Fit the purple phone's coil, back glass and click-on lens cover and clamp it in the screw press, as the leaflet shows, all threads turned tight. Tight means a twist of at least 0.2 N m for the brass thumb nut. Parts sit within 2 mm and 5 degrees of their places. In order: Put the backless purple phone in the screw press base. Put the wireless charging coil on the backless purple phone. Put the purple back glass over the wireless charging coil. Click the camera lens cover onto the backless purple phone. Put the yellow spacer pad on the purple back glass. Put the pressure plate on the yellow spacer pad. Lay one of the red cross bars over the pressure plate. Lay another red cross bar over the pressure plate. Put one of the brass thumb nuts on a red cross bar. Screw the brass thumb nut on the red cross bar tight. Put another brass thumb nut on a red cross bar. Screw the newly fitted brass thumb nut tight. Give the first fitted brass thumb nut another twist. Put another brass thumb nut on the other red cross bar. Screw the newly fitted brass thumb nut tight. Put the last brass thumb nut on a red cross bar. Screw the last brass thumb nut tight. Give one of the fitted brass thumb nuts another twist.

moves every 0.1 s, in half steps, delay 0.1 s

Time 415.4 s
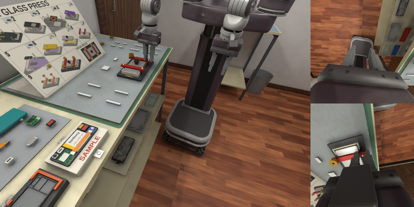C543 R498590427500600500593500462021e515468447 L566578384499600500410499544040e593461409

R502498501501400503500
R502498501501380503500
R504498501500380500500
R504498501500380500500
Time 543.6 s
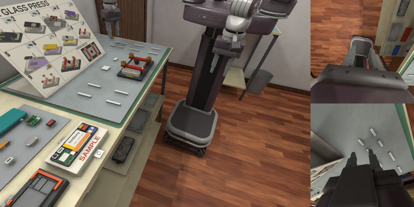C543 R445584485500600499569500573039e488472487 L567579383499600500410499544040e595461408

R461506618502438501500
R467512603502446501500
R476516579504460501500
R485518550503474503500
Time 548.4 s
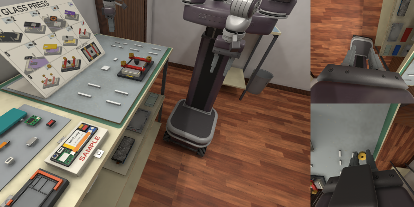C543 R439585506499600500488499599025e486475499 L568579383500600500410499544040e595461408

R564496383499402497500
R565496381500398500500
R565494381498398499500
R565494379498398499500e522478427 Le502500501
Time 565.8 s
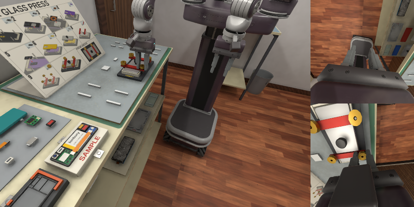C543 R492590406500600500595500468025e514474437 L568579383499600501410499544040e595461408

hold
R501496503500450500511
R501496503502400501500
R502496501501378503500
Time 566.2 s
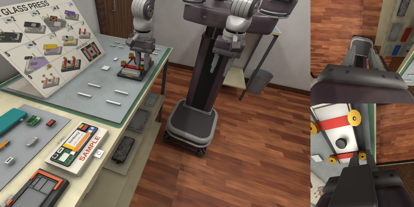C543 R491590406500600500600500491036e514474437 L568579383499600500410499544040e595461408

R504498501500378500500
R504498501500378500500
R502498501500378500500
R502498501501378503500
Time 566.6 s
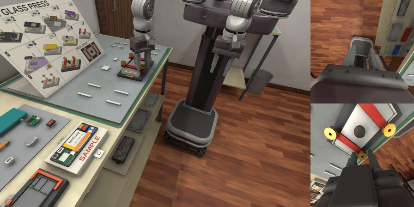C543 R492590406500600500569500572036e514473437 L568579383499600500410499544040e595461408

R502498501501378503500
R502498501500378500500
R502498501500380500500
R501498503502380501500
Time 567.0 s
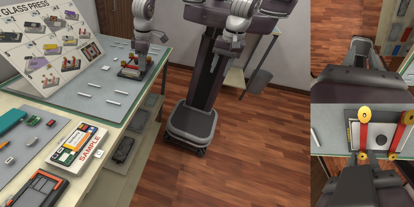C543 R492590406500600500486500599036e514474437 L568579383499600500410499544040e595461408

R501498503501380503500
R502498501499378502500
R504498501500378500500
R502498501502380501500
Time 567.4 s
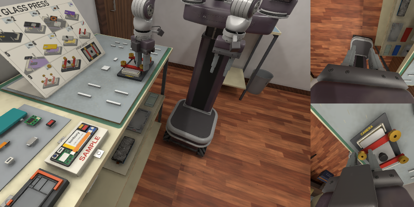C543 R492590406500600499414500551036e514473437 L568579383499600500410499544040e595461408

R502498501501378503500
R502498501501380503500
R501498503502380501500
R501498503500378500500
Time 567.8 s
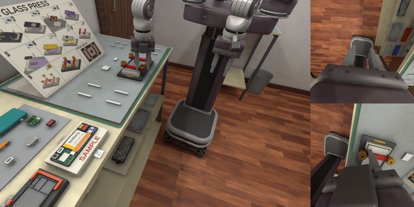C543 R492590406500600500406500465036e514474437 L568579383499600500410499544040e595461408

R502498501500380500500
R502498501499380502500
R504498501499380502500
R503498503501380503500
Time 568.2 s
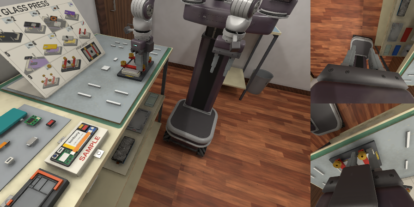C543 R491590406501600500459500409036e514474437 L568579383499600500410499544040e595461408

R502498501501394503485
R502498501500478500500
R502498501498568499500
R502498501498614499500
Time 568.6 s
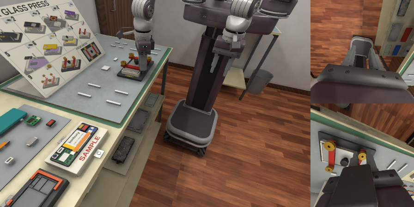C543 R492590406500600500510500400025e514474437 L568579383499600500410499544040e595461408

R502496501498622499500
R502496501498622499500
R502496501498622499500
R502496501498622499500
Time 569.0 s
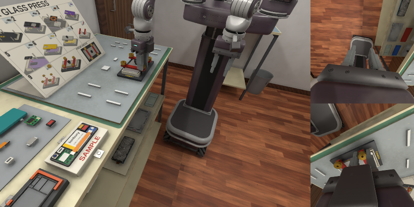C543 R492590406500600500429500430025e514474437 L568579383500600501410499544040e595461408

R502496501499622497500
R502496501499622497500
R502496501500620500500
R502496501500620500500
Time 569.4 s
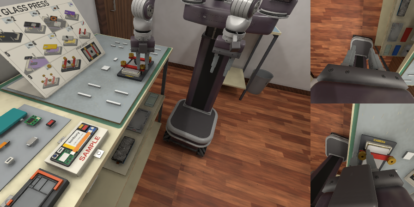C543 R492590406500600500400500502025e514474437 L568579383499600500410499544040e595461408

R502496501498622499500
R502496501498620499500
R502496501498622499500
R502496501498622499500
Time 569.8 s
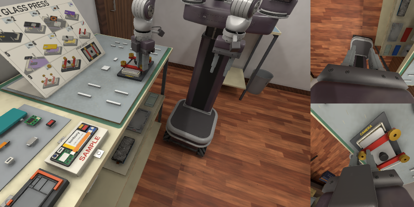C543 R492590406500600500438500579025e514474437 L568579383499600500410499544040e595461408

R502496501498622499500
R502496501498620499500
R502496501498622499500
R502496501498622499500
